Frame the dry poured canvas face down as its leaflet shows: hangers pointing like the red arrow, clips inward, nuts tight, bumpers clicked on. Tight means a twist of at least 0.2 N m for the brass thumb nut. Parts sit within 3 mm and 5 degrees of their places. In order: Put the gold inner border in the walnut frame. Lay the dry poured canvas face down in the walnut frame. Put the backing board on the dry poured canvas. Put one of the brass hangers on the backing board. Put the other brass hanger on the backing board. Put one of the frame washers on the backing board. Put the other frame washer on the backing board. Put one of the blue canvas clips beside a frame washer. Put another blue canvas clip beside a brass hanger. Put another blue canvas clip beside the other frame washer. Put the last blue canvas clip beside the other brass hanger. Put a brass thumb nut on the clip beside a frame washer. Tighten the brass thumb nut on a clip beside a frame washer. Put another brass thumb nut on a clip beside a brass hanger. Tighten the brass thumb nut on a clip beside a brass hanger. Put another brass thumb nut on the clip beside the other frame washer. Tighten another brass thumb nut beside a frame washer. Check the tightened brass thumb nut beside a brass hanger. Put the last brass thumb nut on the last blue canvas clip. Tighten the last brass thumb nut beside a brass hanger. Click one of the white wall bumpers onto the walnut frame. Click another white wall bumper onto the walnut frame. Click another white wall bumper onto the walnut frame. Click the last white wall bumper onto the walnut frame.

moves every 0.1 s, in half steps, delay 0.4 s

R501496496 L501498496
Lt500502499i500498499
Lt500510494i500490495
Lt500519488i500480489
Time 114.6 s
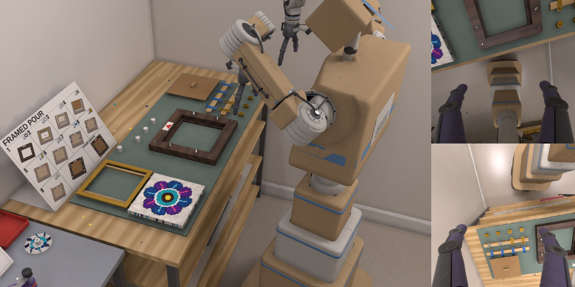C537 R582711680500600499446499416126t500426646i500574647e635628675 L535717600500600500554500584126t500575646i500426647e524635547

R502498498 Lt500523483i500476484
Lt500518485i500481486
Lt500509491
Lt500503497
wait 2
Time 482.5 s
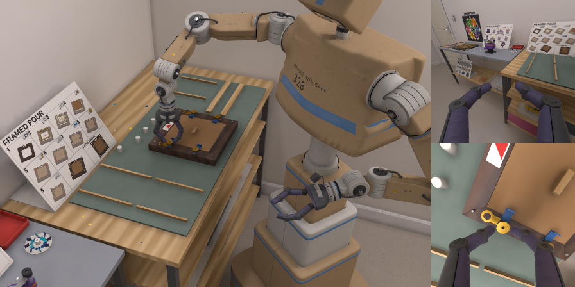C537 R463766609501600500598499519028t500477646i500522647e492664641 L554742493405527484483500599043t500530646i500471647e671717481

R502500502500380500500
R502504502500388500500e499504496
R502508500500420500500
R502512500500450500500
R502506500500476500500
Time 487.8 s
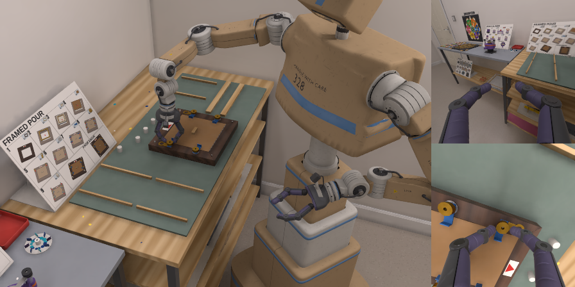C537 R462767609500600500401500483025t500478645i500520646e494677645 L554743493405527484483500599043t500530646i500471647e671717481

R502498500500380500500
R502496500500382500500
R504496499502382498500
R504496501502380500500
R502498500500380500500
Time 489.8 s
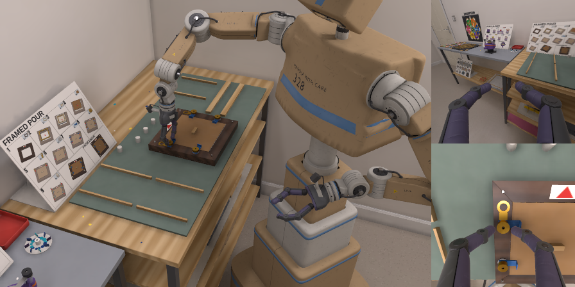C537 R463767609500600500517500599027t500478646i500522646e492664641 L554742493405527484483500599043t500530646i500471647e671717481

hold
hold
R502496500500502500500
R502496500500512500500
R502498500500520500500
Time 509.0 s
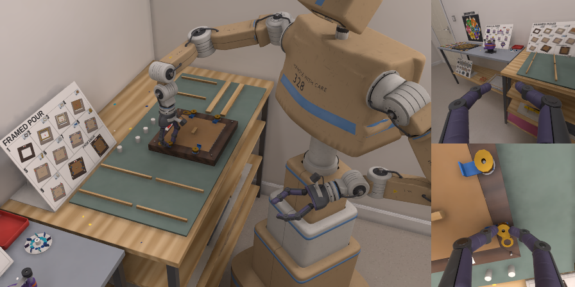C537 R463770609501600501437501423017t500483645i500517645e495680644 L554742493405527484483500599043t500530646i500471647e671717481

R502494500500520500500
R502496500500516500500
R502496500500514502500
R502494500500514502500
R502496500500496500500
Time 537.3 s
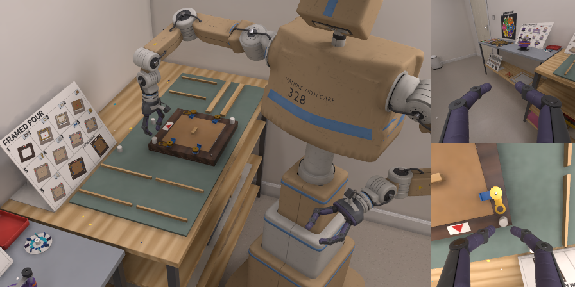C537 R447760615500600500442500418027t500478646i500521646e482663645 L578742469416527453451500587043t500530646i500471647e692717497

B494492525
B489487541
B486483554
B484480562
B483478567
B484479566
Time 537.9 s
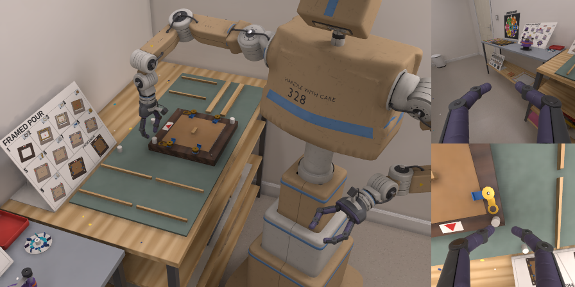C537 R443760607500600500448500415029t500477646i500522647e475663641 L584743471420527447445500583043t500530646i500471647e696717508

B486482557
B488486545
B493491528
hold
hold
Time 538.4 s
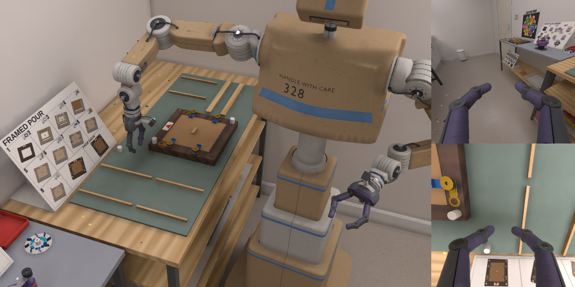C537 R432760584500600500469500405029t500477646i500522647e457663623 L601742484434527430427500569043t500530646i500471647e702717544

hold
hold
hold
R489500525500502500500t500499500i500501500
R475502548500504500500
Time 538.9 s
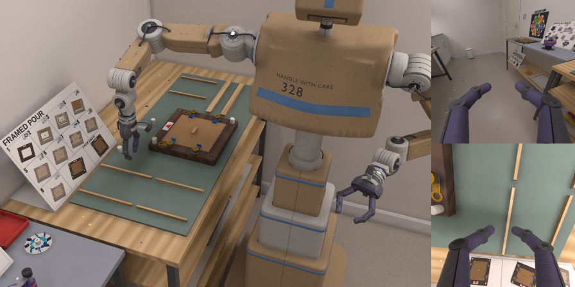C537 R431760578500600500474500404029t500477646i500523647e453663619 L605743487437527427424500565043t500530646i500471647e702717552

R460504572500504500500
R451506588498506500500
R444510597498508500500
R446514595500506502500
R456518576500504502500
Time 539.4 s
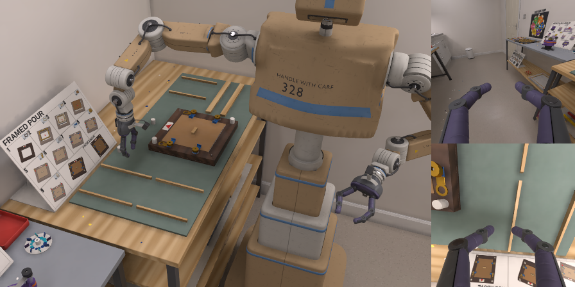C537 R426761588501600500471501404031t500476646i500523647e454661622 L605742487437527427424500565043t500530646i500471647e702717552

R470522555500504502500
R486522529500504502500
R495518513
R501510504
R502504502
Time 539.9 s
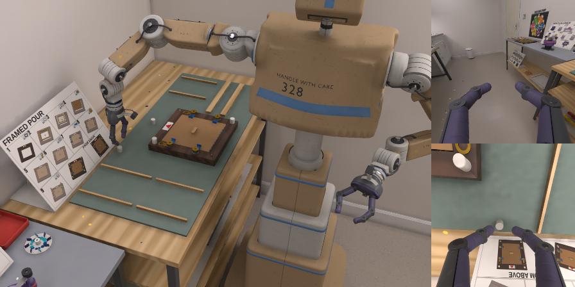C537 R413766609501600500466500406031t500476646i500523647e455662624 L605742487437527427424500565043t500530646i500471647e702717552

hold
hold
hold
R502506500
R500516498
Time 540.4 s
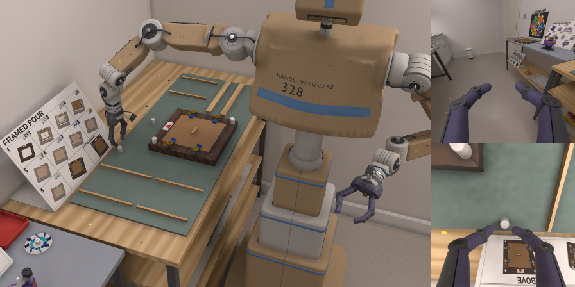C537 R412769611500600500466500406031t500476646i500523647e454664622 L605742487437527427424500565043t500530646i500471647e702717552

R499524496
R501528496
R502524498
R502512502t500505500i500495500
R502504502
R502498502t500505500i500495500
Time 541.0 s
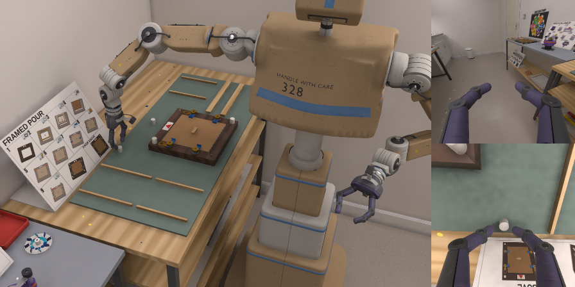C537 R412774610500600500465500406031t500476646i500523647e454667619 L605742487437527427424500565043t500530646i500471647e702717552

Rt500505500i500494500
Rt500505500i500494500
Rt500505500i500494500
Rt500502499i500496498
Rt500505498i500492496
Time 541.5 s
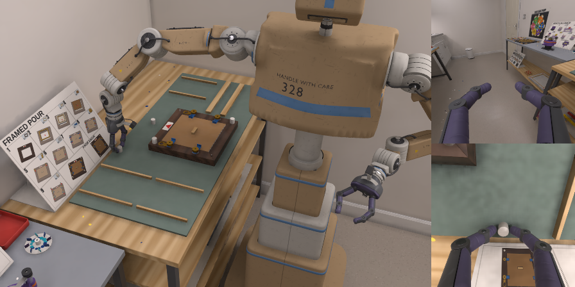C537 R412777610500600500465500406021t500481646i500519647e454669618 L605742487437527427424500565043t500530646i500471647e702717552

Rt500508496i500487494
Ri500487495
R502492502t500509496
R505470503
R510444508t500508497
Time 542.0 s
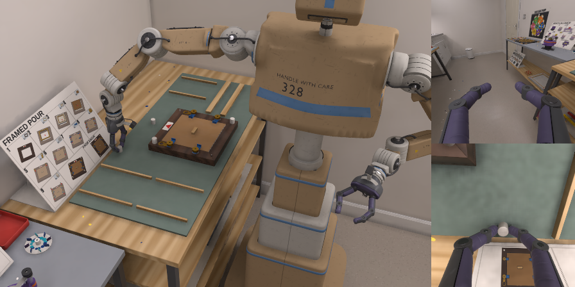C537 R412777610500600500465500406015t500483646i500515646e454669618 L605742487437527427424500565043t500530646i500471647e702717552

R529430531i500487495
R549432557
R565452578e538436576
R575478589
R578492592
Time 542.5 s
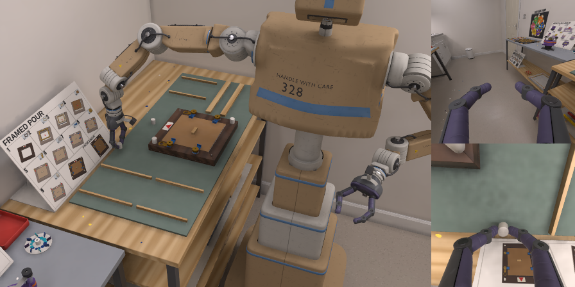C537 R412771611500600500465500406014t500484645i500515646e454664622 L604742487437527427424500565043t500530646i500471647e702717552

R578496592 L502498500
R575498589
R578496592
R578496592
R578498590e548488543
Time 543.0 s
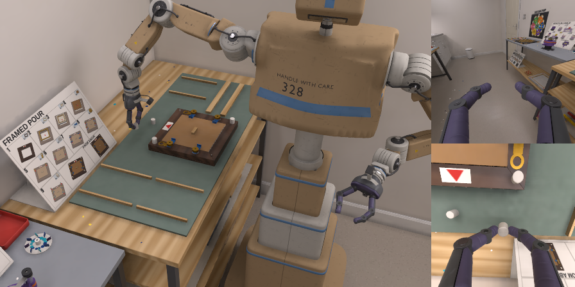C537 R429762631499600500466500406014t500484645i500515646e464648640 L605742487437527427424500565043t500530646i500471647e702717552

R576498591
R573500587
R562504573
R548508555
R530510535
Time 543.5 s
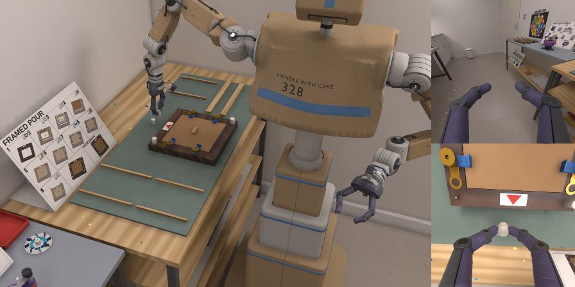C537 R451762657499600500466500406014t500484645i500515646e479641654 L605742487437527427424500565043t500530646i500471647e702717552

R518510519
R509506506
R502502502
hold
R502498498
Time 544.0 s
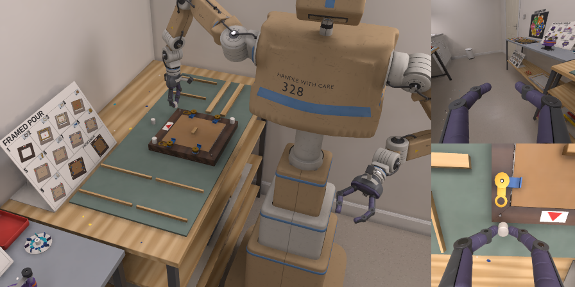C537 R464765673500600500466499406014t500484645i500515646e486643659 L605742487437527427424500565043t500530646i500471647e702717552

hold
hold
hold
hold
hold
R499498496
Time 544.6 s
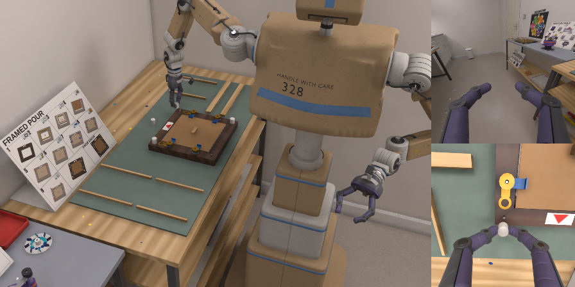C537 R464766674500600500466500406014t500484645i500515646e486644660 L605742487437527427424500565043t500530646i500471647e702717552

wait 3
R504496497
R509498496
R511498496
R513500495
R513500493
R511500494
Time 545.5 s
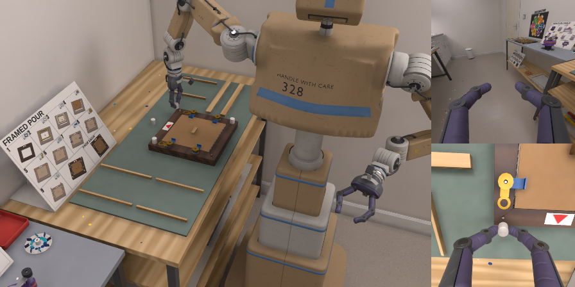C537 R465766673500600500466500406014t500484645i500515646e486644660 L605742487437527427424500565043t500530646i500471647e702717552

R511500494
R509500496
R505500497e507502505
R502500498e507506507
R500500500e505506505
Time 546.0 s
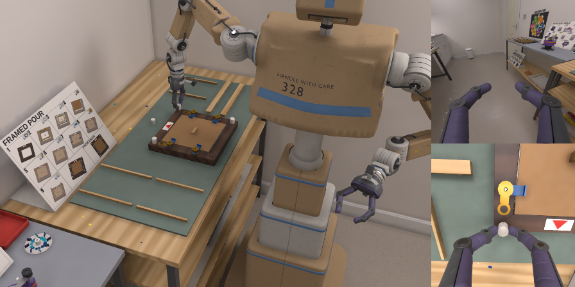C537 R467767672500600500466500406014t500484645i500515646e487644660 L605742487437527427424500565043t500530646i500471647e702717552

R500502498e503508504
Re500508502
R502502498
R502504500e505510505
Re507510507
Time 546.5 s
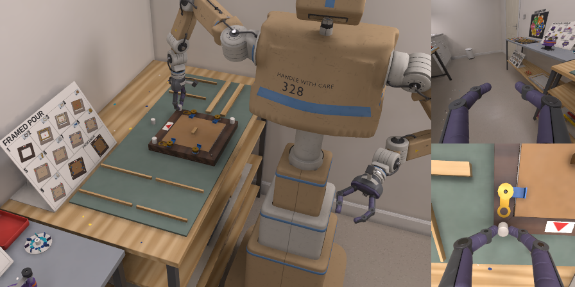C537 R468768672500600500466500406014t500484645i500515646e488645661 L605742487437527427424500565043t500530646i500471647e702716552

hold
R502498498
hold
Rt500509497i500486495
Rt500516494i500477490
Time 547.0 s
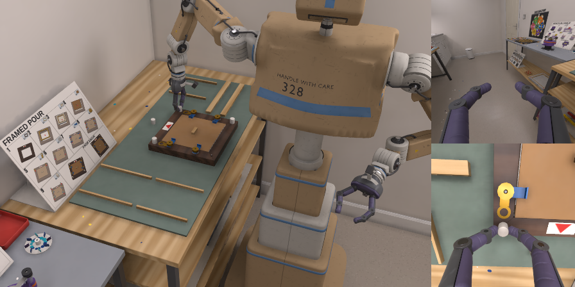C537 R468769672500600500466500406014t500484645i500515646e489647662 L605742487437527427424500565043t500530646i500471647e702717552

Rt500522489i500467482
R500500498t500522489
R502504498t500522489e505510505
R502508498e507514507
R502510498e507514507
R500510498e503518505
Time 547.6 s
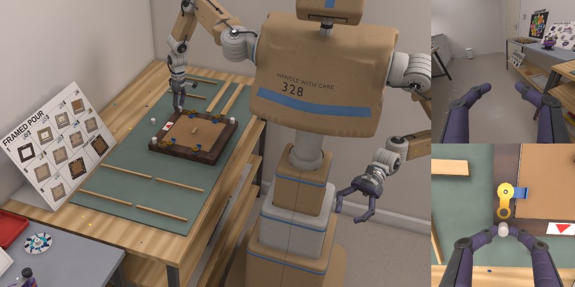C537 R468769672500600500466500406013t500485645i500515646e489647662 L605742487437527427424500565043t500530646i500471647e702717552

R500510498
R500510498
hold
R500506498
R500500498
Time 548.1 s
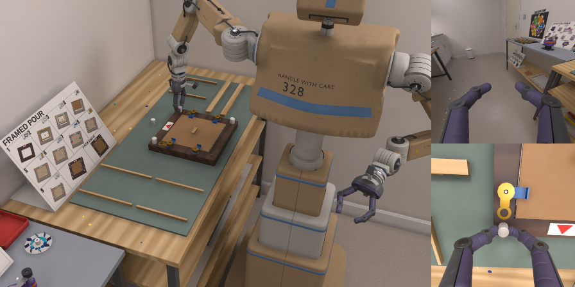C537 R468770672500600500465500406013t500485645i500515646e491649664 L605742487437527427424500565043t500530646i500471647e702717552

R500496498
R500496498
R500496498
hold
hold
Rt500515494i500477490
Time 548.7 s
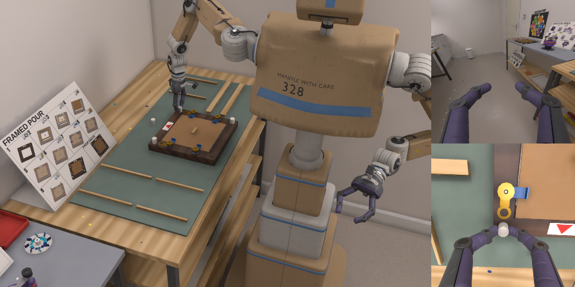C537 R468770672500600500466500406013t500485645i500515646e491648664 L605742487437527427424500565043t500530646i500471647e702717552

Rt500504499i500494498
Rt500499500i500501500
Rt500497500i500503500
Rt500497499i500503499
Ri500502500
hold
Rt500499500i500502500
Rt500497501i500503500
R502492498
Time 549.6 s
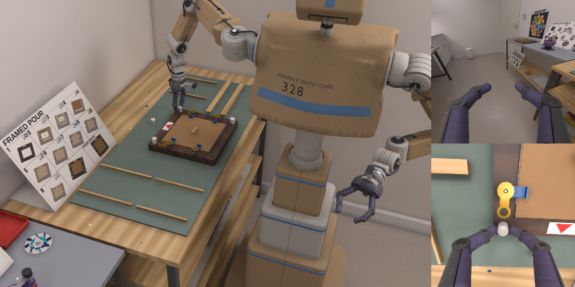C537 R468770672500600500466500406020t500481645i500518646e491648664 L605742487437527427424500565043t500530646i500471647e702717552

R502484498t500497501i500503501
R502474500i500502500
R502464500
R502456498t500499500i500501500
R502456498
R502474498
hold
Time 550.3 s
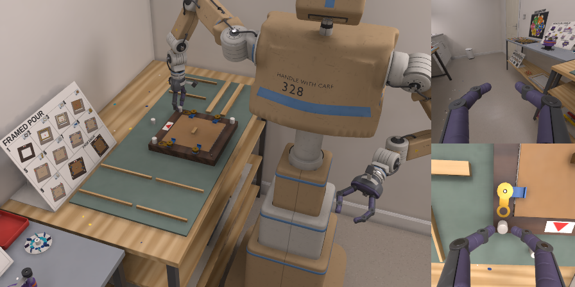C537 R468766672500600500466500406028t500477646i500522647e492644663 L605742487437527427424500565043t500530646i500471647e702717552

hold
hold
hold
B495502498
B483509493
B469516486
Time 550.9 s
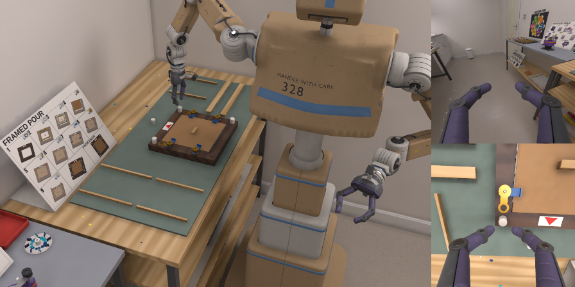C537 R468760672500600500466500406030t500477646i500523647e493639662 L605742487437527427424500565043t500530646i500471647e702717552

B460521482
R509496506 B457522480
B459521481
B468517485
B483509492
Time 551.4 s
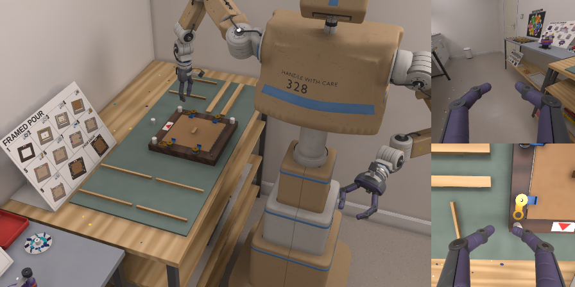C537 R481760685500600500462500407030t500477646i500523647e506639674 L611742495435527429427500568043t500530646i500471647e711716557

hold
hold
hold
hold
hold
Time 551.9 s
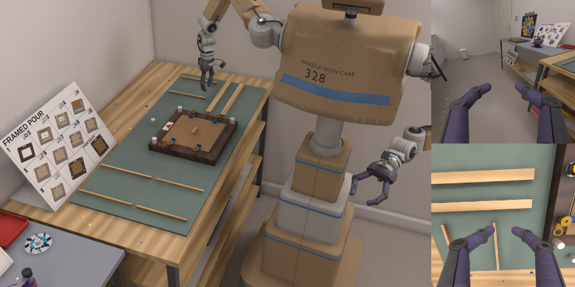C537 R497759700499600500458499409030t500477646i500523647e521639688 L619742505432526432429500571043t500530646i500471647e720717561

hold
hold
R497498495
R478498480500494500500
R452500463500486500500
